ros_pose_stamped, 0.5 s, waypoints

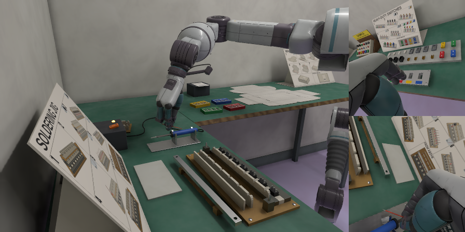R 588 -653 883, -14 -18 -97, 99 1 -14, 0, tips 21 49 153, 25 67 155, 9 54 89. L 718 -22 1033, 0 0 -100, -100 0 0, 119, tips 22 14 152, 30 -130 154, 6 -130 154. Camera 1232 -228 1174, -80 -50 -32, -52 85 -3
right_pose: {position: {x: 0.5885, y: -0.6531, z: 0.8831}, orientation: {x: 0.696, y: 0.709, z: -0.111, w: 0.013}}
right_gripper: {position: 0.0000}
right_thumb: {thumb_x: 0.0213, thumb_y: 0.0487, thumb_z: 0.1534}
right_index: {index_x: 0.0247, index_y: 0.0670, index_z: 0.1553}
right_middle: {middle_x: 0.0090, middle_y: 0.0542, middle_z: 0.0889}
left_pose: {position: {x: 0.7182, y: -0.0225, z: 1.0334}, orientation: {x: -0.707, y: 0.707, z: 0.001, w: 0.000}}
left_gripper: {position: 0.1190}
left_thumb: {thumb_x: 0.0215, thumb_y: 0.0135, thumb_z: 0.1519}
left_index: {index_x: 0.0299, index_y: -0.1297, index_z: 0.1536}
left_middle: {middle_x: 0.0058, middle_y: -0.1302, middle_z: 0.1545}

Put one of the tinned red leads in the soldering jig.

right_pose: {position: {x: 0.6140, y: -0.5346, z: 0.8831}, orientation: {x: 0.488, y: 0.856, z: -0.166, w: -0.028}}
right_thumb: {thumb_x: 0.0215, thumb_y: 0.0509, thumb_z: 0.1536}
right_index: {index_x: 0.0250, index_y: 0.0637, index_z: 0.1539}
right_middle: {middle_x: 0.0089, middle_y: 0.0542, middle_z: 0.0895}
left_pose: {position: {x: 0.7181, y: -0.0226, z: 1.0333}, orientation: {x: -0.707, y: 0.707, z: 0.000, w: 0.000}}
